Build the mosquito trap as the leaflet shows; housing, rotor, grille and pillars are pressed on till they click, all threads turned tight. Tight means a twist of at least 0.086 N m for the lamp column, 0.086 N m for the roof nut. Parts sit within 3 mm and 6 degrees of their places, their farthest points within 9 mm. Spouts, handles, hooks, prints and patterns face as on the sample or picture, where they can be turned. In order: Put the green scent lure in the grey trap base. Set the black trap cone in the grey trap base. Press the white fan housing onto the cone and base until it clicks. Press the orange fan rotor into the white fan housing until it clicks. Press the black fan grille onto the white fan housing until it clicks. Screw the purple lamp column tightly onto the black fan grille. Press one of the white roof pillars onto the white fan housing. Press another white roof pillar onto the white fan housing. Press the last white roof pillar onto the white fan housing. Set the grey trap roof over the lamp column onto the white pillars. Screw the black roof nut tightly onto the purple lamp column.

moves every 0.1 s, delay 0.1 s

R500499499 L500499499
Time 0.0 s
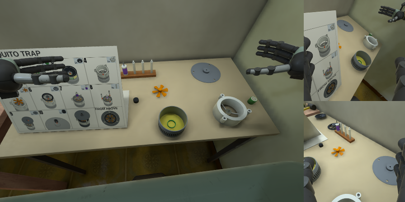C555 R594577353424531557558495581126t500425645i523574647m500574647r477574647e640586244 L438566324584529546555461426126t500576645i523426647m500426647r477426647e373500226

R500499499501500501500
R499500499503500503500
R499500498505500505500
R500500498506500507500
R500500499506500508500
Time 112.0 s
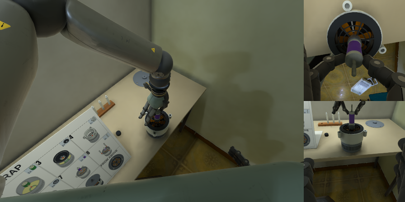C554 R567639277436523573573489567126t500425645i523574647m500574647r477574647e568593172 L508642339500600500596500529022t500521644i523416643m500480646r477419645e454523316

L499500499500558500500e500501500
L499500499500558499500e499502501
L499500499500557499500r500503501e500500500
L499500499500558499500e503498499
L499500499500555500500e502498499
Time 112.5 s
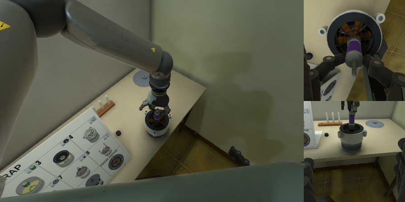C555 R567639277436523573573489567126t500425645i523574647m500574647r477574647e568592171 L508642339500600500578500437022t500521644i523416643m500480646r477420644e454522316

L499500499500544500500e501500500
L499500499500530499500t500491497i500497498m500515495
L499499499500515499500t500498500i500499500m500503500r500499500
L499498499t500501500m500499500
hold
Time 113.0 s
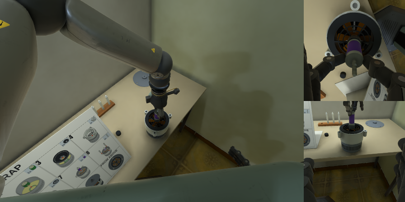C555 R567639277436523573573489567126t500425645i523574647m500574647r477574647e568592172 L508642339500600500529500404024t500522645i523416643m500480647r477422645e454521315

L499499499500494500500t500501499m500499499
L499499499500482500500i500501501
L500499499500469500500t500504500i500497498m500496500r500496498
L500499499500455500500m500497500
L499499499500446501500t500503500
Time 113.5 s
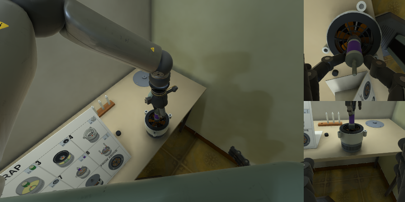C555 R567639277436523573573489567126t500425645i523574647m500574647r477574647e568592171 L508642339500600500560500420030t500524644i523416643m500477646r477420644e451525317

L499500499500444501500i500490493r500489493
L499500499500443500500t500501500i500485490m500499500r500486492
L499499499500443500500r500487491
L499499499500443501500t500501501i500491493r500488491
L499499499500443501500r500495496
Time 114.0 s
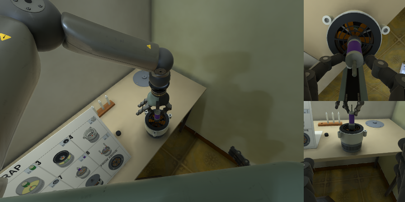C555 R567639277436523573573489567126t500425645i523574647m500574647r477574647e568592171 L508642339500600500599500514034t500527644i523405636m500475646r477404635e446535320

L499499499501443501500i500496497r500496497
L499500499501443501500i500495496r500496497
L499500498500443500500r500496496e495512502
L499499499500443500500i500496497e499501500
L499499499500443500500i500496496r500496496e502496499
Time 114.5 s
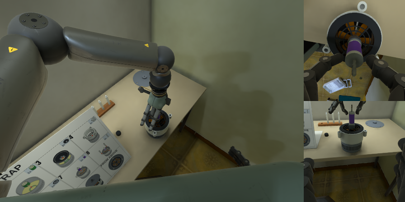C555 R567639277436523573573489567126t500425645i523574647m500574647r477574647e568593171 L508643339500600500534500594035t500528645i523401633m500475646r477401632e443542321

L499499498500443500500r500496496e500501500
L499498499500443500500i500496496r500496496e501500500
L499500499500443501500i500496496e501501500
L499500499500442501500i500496496e501499500
L499499499500443500500e500501500
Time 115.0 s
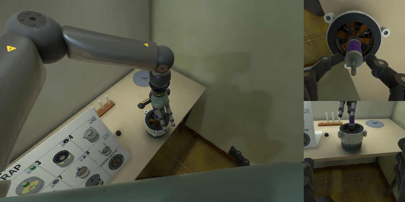C555 R567638277436523573573489567126t500425645i523574647m500574647r477574647e568592171 L508642339500600500425500566035t500528645i523401632m500475646r477402633e443541321

L499499499500447500500t500497500m500502501r500496496e497504501
L499500498500457500500t500494500m500504501e500501500
L499499499500470500500i500496496e503492499
L499499498500485500500t500494500m500505500
Lt500494500m500506500
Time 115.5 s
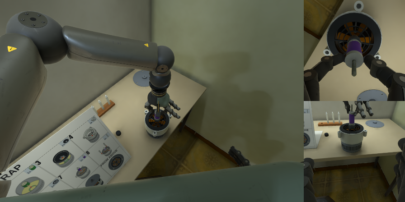C555 R567639277436523573573489567126t500425645i523574647m500574647r477574647e568592171 L508642339500600500400500505028t500523645i523402633m500477647r477402633e444540320

Lt500498499m500503499
Lt500493497i500497498m500512495r500497498
L499500499500505500500t500486494i500501500m500522490r500501500
L499500499500516500500t500478491i500503502m500533484r500503502
L499499499500530500500t500478490i500506505m500534483r500506505
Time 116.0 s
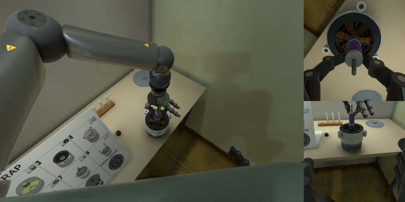C555 R567639277436523573573489567126t500425645i523574647m500574647r477574647e568592171 L508642339500600500401500510023t500521645i523402633m500480646r477402633e444540320

L499499499500543500500t500478490i500507505r500507505
L499499498500551499500t500478490e506484497
L499499498500554499500i500507504r500507504
L499499499500555499500i500507504r500507504
L499499499501555500500i500507504r500507504e511482495
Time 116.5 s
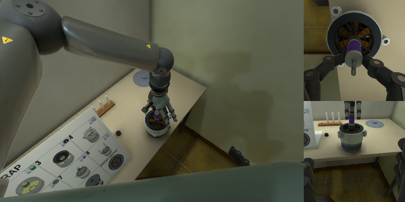C555 R567639277436523573573489567126t500425645i523574647m500574647r477574647e568592171 L508642339500600500444500583022t500520644i523411639m500480646r477411639e447532319

L499499498501555500500i500507504r500507504
L499499498500554500500i500507503r500507503
L499499499500555499500
L499499499500554499500i500504502r500504502e504492497
L499499498500554500500e500500500
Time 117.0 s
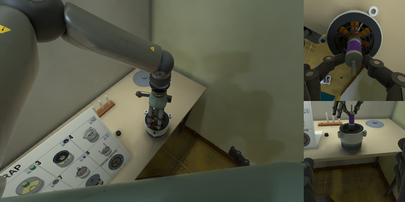C555 R567639277436523573573489567126t500425645i523574647m500574647r477574647e568592171 L508643339500600500542500591022t500520644i523421644m500480646r477421644e452525316

L499499499500555500500e498503501
L499499499500551499500t500479491m500532484e500500500
L499499499500541499500t500485495i500502501m500524491r500502501e500499500
L499499499500529500500t500486495m500523491e498505502
L500499499500514500500i500501500r500501500
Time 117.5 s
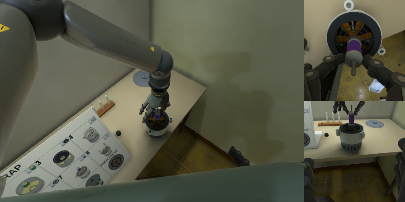C555 R567639277436523573573489567126t500425645i523574647m500574647r477574647e568592171 L507643339499600500598501520023t500520644i523423646m500480646r477423646e451526317

Lt500484494m500526489
L499499499501501500500t500481493i500499499m500529487r500499499
Lt500479491m500532484
Lt500478490m500534483
L499500499
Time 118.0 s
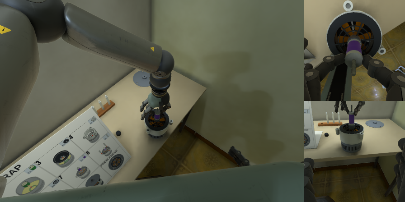C555 R567639277436523573573489567126t500425645i523574647m500574647r477574647e568592171 L508643339499600500599501517022t500520644i523423645m500480646r477423645e451526317

L499502499
L499502499500504499500
L499502499500515499500
L498502499500520500500
L499502498500513500500
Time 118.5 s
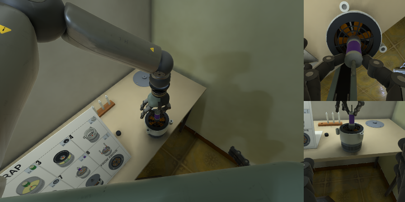C554 R567639277436523573573489567126t500425645i523574647m500574647r477574647e568593172 L508643339500600500600500501022t500519644i523423645m500480646r477423645e452525317

L499502498
hold
hold
L499501498
L499500498t500484494m500526489
Lt500494498m500510497
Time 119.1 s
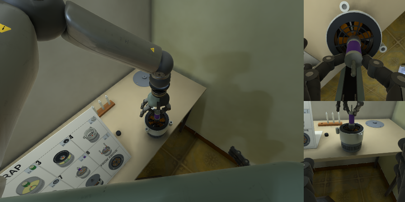C555 R567639277436523573573489567126t500425645i523574647m500574647r477574647e568593172 L508643339500600500600500497022t500520644i523423645m500480646r477423645e452525317

L499501499t500501500m500500501
Lm500499500
L499500498t500501500
L499500498500501500500t500501500
Lt500503500i500498499m500498500r500498499
Lt500507500i500491495m500494500r500491495
L499498499t500508500i500486493m500493500r500486493
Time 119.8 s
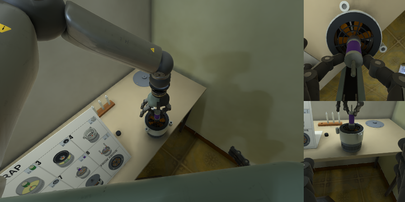C555 R567639277436523573573489567126t500425645i523574647m500574647r477574647e568592171 L508643339500600500600500496028t500523644i523422644m500477647r477422644e452525317

L499491499t500506501i500482489m500496500r500482489
L499483499i500485491r500485491
L499476499i500489492r500489492
L499472499t500498500i500492494m500502500r500492494
L497473499t500495500m500505500
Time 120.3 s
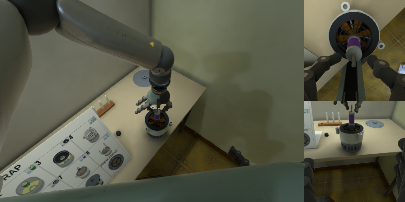C555 R567639277436523573573489567126t500425645i523574647m500574647r477574647e568592171 L508634339500600500600500496040t500529645i523400631m500472647r477400631e450519314

L494477500
L483483503501500500500t500498500m500501500
L472489506502500500500t500493498i500501501m500510497r500501501
L460492508504499500500t500498500i500501500m500501500r500501500
L452495510505499500500t500495499m500507499
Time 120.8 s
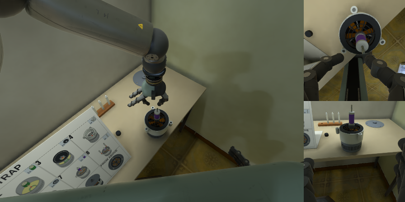C555 R567639277436523573573489567126t500425645i523574647m500574647r477574647e568592171 L499626341500600503600500496027t500524645i523398629m500479645r477398629e439512312

L448497510505499500500t500501500i500499499m500498501r500499499e461490491
L447499510506498500500i500496496m500498501r500496496
L449500510506498500500t500502501i500496496r500496496e454504491
L449501510506499500500i500496496r500496496e451510491
L448503511507499500500i500497498r500497498e450514489
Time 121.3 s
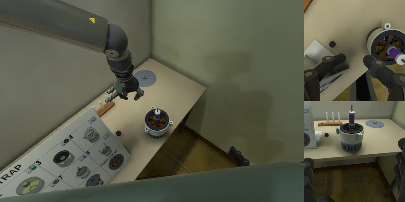C554 R567639277436523573573489567126t500425645i523574647m500574647r477574647e568592172 L471625347500599513600500499028t500524645i523400632m500478647r477400632e415511307

L448504511508498500500i500498498r500498498e449519486
L448505510507498500500i500497497r500497497e449523483
L449506510507499500500e449528480
L449509510508499501500i500499499r500499499e451533478
L450511510508498501500e458530476
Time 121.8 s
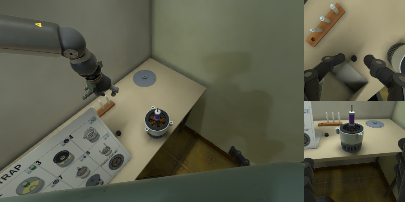C555 R567639277436523573573489567126t500425645i523574647m500574647r477574647e569592171 L444628354500596526600500501029t500524645i523397629m500478647r477397629e388525296

L451514510507498500500e464530475
L454519509506499500500e470527476
L459525508506499501500e477524480
L468530507505499501500e483527485
L478536504504498500500e488530490
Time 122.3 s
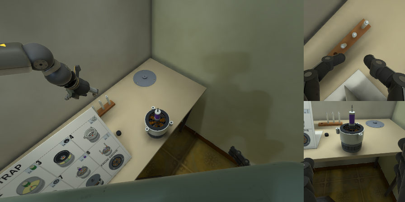C554 R567639277436523573573489567126t500425645i523574647m500574647r477574647e569593172 L419639359498593537600500504029t500524645i523398629m500478647r477398629e373540285

L488537501504499500500e494527497
L496530500
L500520499502500500500
L501510498
L501502498501499500500
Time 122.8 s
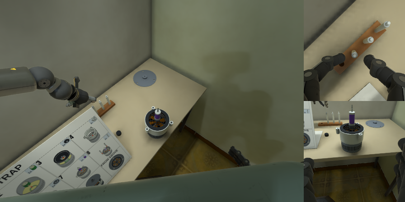C555 R567639277436523573573489567126t500425645i523574647m500574647r477574647e569593171 L414655360498591542600500505029t500524645i523398629m500478647r477398629e372549284

hold
hold
hold
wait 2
L502499499
hold
